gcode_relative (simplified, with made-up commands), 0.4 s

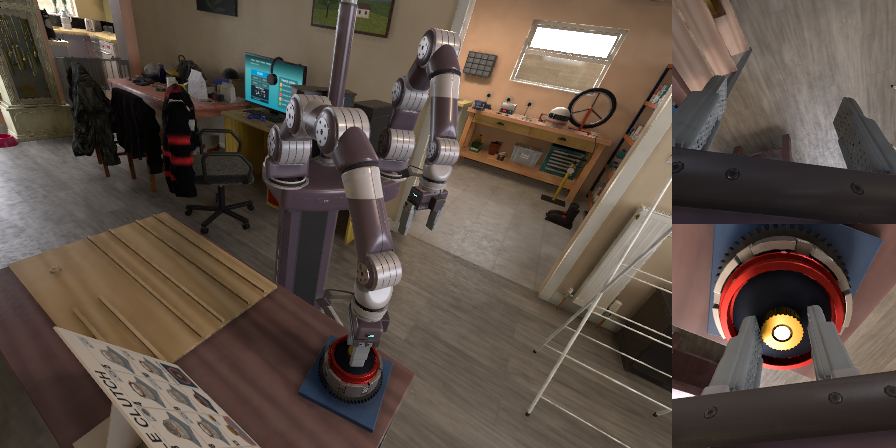R 544 -194 104, 0 0 -100, -92 39 0, 41. L 333 109 238, 0 0 -100, 0 100 0, 94. Base. Camera 867 -502 665, -73 46 -51, 45 88 15

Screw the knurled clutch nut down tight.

T1 G91 G1 X-0.3 Y-0.3 Z-0.1 A0.1 B0.1 C6.2 S40.8
